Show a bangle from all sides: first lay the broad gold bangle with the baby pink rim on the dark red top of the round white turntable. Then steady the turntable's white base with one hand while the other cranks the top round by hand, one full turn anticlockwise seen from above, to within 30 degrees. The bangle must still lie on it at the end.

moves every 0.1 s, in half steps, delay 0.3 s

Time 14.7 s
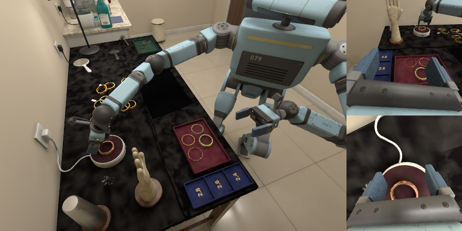C548 R413662351453587485482507598078e479622448 L568628351405511470473520594094e705652343

R482530503496512500500 L439518494466504491500
R493542500 L443518494466506491500
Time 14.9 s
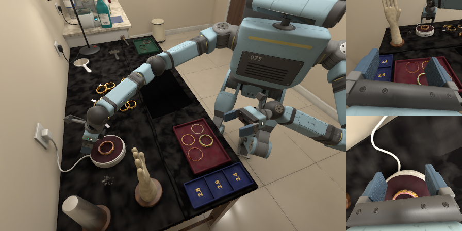C548 R408663352453587487494511599078e481622444 L557630352406512467471530591094e693652343

R497544501 L443520494466506491500
R503532499 L444520492464504490500e455450490
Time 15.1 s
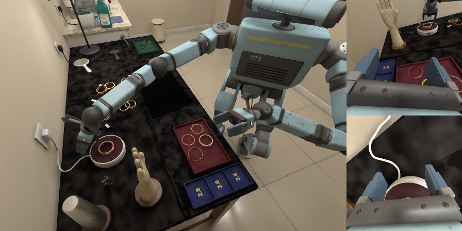C548 R404665353453588490503513599078e484621439 L548632351407511466474543586094e686650343

R517516499499500497500 L444518492464504490500e452436488
R534506497500500493500 L444516492467506490500e451436492
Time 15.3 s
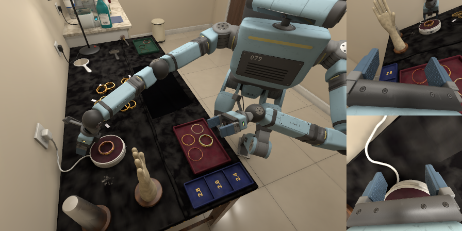C548 R403671353453587489504514599078e486623436 L540634351406509467478558579094e678646343

R546504497500498481500 L444520492467506490500e451454501
R561506492500494472500 L444518492466504491500e447464508
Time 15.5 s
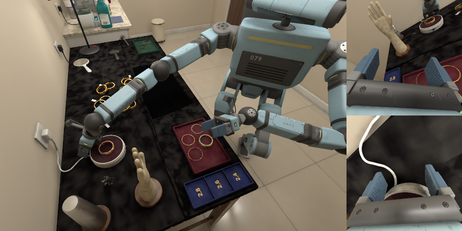C548 R403673353453587489504514599078e487624436 L535636350406509467480566572094e675643342

R565504492500494468500 L445520495467504490500e446456510
R570504492502496466500 L445518495467506490500e443458513
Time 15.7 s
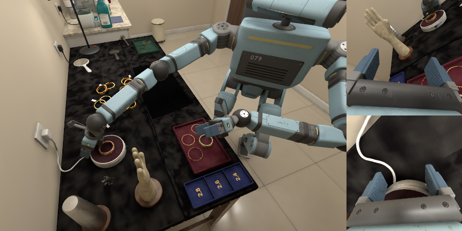C548 R406674353455588489505515599079e485625439 L529638349406508468485576563094e670636341

R574502493503496467500 L444518492466506491500e445470519
R579502493507496469500 L444520492466504491500e443466522
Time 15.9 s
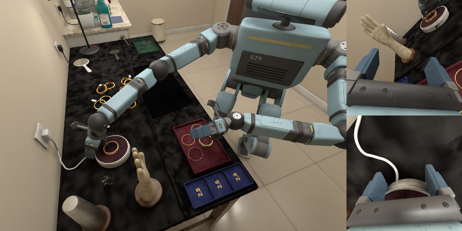C548 R412675352464593488504514599079e484626441 L522640348405507468488584552094e664632342

R576502496507498472500 L446520493467504490500e441466525
R572502496507498476500 L446522493468504491500e442482531
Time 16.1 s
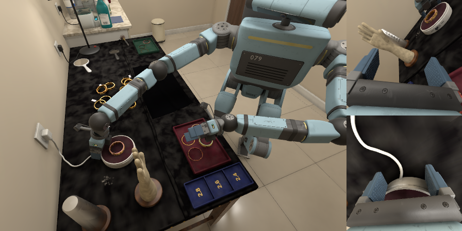C548 R420675352477596488505513599079e484627442 L516642348405506470493591541094e658627344

R562500497507498481500 L447532492475504492500e448510537
R553500497506500485500 L448538490482502494500
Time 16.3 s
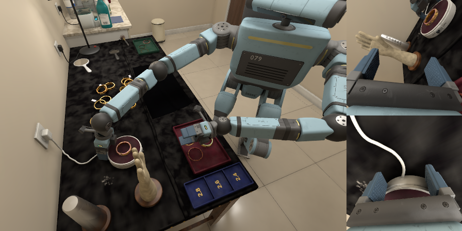C548 R428675351488599490504511599079e484628442 L510645347405505470497596528094e651624346

R540500498504500489500 L455542490
R529496498503500490500 L463542492
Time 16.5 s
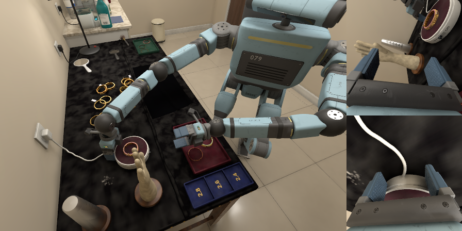C548 R436676351497600492505508600079e484630443 L503647346404505471501599516094e645622350

R510484499502502492500 L472536493
R497470498501504491500 L478528494
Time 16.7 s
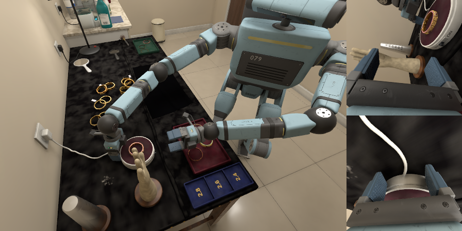C548 R442676350503600495505505600079e484631443 L497651345404505472503600509094e639625354

R497466498496510486500 L489514496
R502470501494516483500 L498506499500500500500
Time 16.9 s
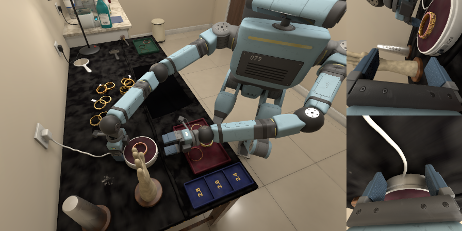C548 R445675350506600496505504600079e484631443 L493656344404505472503600508094e635630359

R503474499495518481500
R505474499495518481500
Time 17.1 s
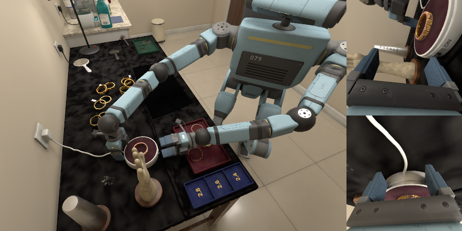C548 R445672350510599496507503600078e485630442 L490659343404506472503600508094e632634363

R505476499494516483500
R503482499496514486500
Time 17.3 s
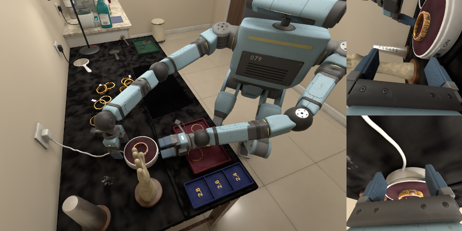C548 R445669350516598493513505599079e484629442 L490659343404506472503600508094e632634364

R501490498498508492500
hold
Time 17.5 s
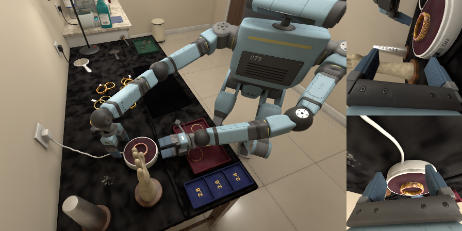C548 R446666350523597490520505598078e484628442 L490659343404505472503600508094e632635364

hold
hold
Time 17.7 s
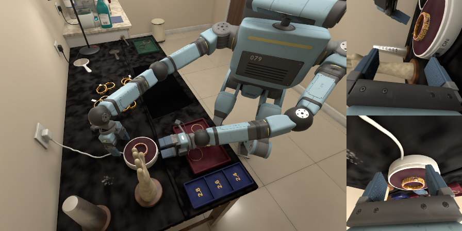C548 R446664350527595487526506596078e484628442 L490660343404506472503600508094e632635364

hold
R507500504499506495460e492500514 L502500489
